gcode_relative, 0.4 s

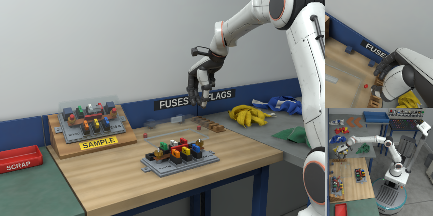R 323 -675 115, 0 2 -100, 51 -86 -1, 30, tips 21 41 177, 34 92 178, 9 92 178, -14 57 94, -31 56 85. Base. Camera 310 536 415, 12 -96 -26, -99 -12 -2

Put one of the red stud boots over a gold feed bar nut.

G91 G1 X-1.6 Y-3.5 Z-61.4 A0.0 B0.0 C0.0 S29.9
